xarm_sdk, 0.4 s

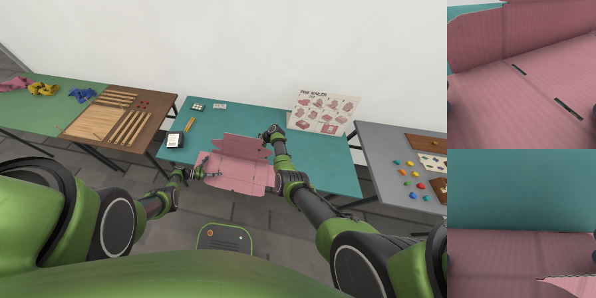R 624 -136 879, -8 1 -100, 3 -100 -1, 126, tips 0 -77 145, 12 74 147, -12 74 147. L 532 141 817, 71 -64 -31, -68 -73 -7, 126, tips 0 76 145, 12 -74 147, -12 -74 147. Base. Camera 98 8 1748, 53 7 -85, 14 -99 0
right.set_servo_cartesian([624.4, -136.3, 878.7, -179.4, 4.3, 1.7])
right.set_gripper_position(850)
right.move_thumb(0.0, -76.7, 144.6)
right.move_index(11.5, 73.7, 146.7)
right.move_middle(-11.5, 73.7, 146.7)
left.set_servo_cartesian([532.1, 140.7, 817.1, -167.8, -71.7, -54.9])
left.set_gripper_position(850)
left.move_thumb(0.0, 76.4, 145.0)
left.move_index(11.5, -74.1, 146.5)
left.move_middle(-11.5, -73.7, 146.8)
base.move(0.0, 0.0, 0.0)

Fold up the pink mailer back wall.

right.set_servo_cartesian([608.2, -132.5, 885.1, -183.8, 1.8, 1.5])
right.move_thumb(0.0, -77.5, 144.5)
right.move_index(11.5, 73.6, 146.8)
right.move_middle(-11.5, 73.6, 146.8)
left.set_servo_cartesian([532.4, 140.0, 808.4, -168.6, -70.8, -53.5])
left.set_gripper_position(796)
left.move_thumb(0.0, 65.9, 148.8)
left.move_middle(-11.5, -68.1, 149.0)
base.move(0.1, 0.0, 0.0)
